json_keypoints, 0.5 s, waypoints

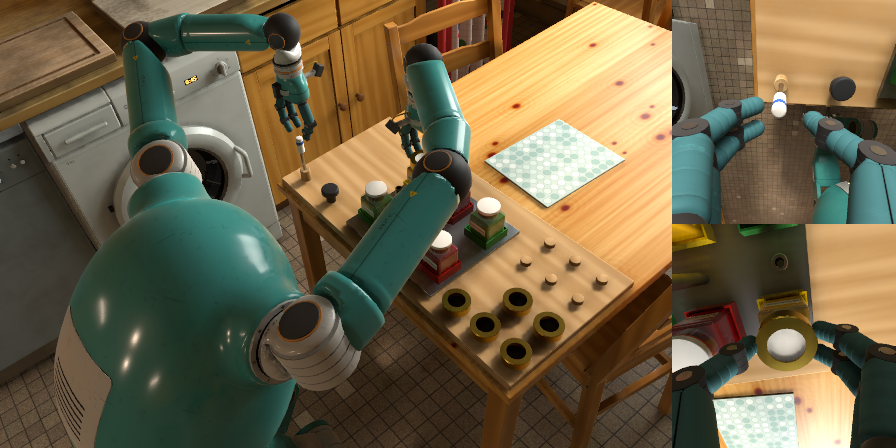R 588 87 859, -1 1 -100, 12 99 1, 45, tips 0 -31 145, 12 32 146, -12 32 146. L 422 304 909, -1 1 -100, 0 -100 -1, 34, tips 0 26 145, 12 -25 147, -12 -25 147. Base. Camera -91 -668 1747, 35 60 -73, 79 -60 -11
{"right": {"points": [588.4, 86.1, 979.0, 583.9, 54.4, 858.8, 591.7, 119.3, 859.2], "thumb": [0.0, -30.5, 145.1], "index": [11.5, 31.6, 146.3], "middle": [-11.5, 32.3, 146.2]}, "left": {"points": [423.0, 303.1, 1029.1, 421.9, 276.9, 908.9, 422.0, 330.9, 909.3], "thumb": [0.0, 25.9, 145.3], "index": [11.5, -25.2, 146.9], "middle": [-11.5, -25.2, 147.0]}, "base": [0.0, 0.0, 0.000]}

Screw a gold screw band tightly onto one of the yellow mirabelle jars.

{"right": {"points": [587.3, 87.2, 977.5, 563.8, 76.9, 857.6, 609.6, 98.8, 857.5], "thumb": [0.0, -9.8, 138.5], "index": [11.5, 14.3, 142.5], "middle": [-11.5, 13.6, 142.2]}, "left": {"points": [423.0, 302.9, 1029.0, 421.9, 276.7, 908.8, 422.0, 330.8, 909.2], "thumb": [0.0, 26.2, 145.4], "index": [11.5, -25.1, 147.0], "middle": [-11.5, -25.1, 147.1]}, "base": [-0.2, 0.1, 0.000]}
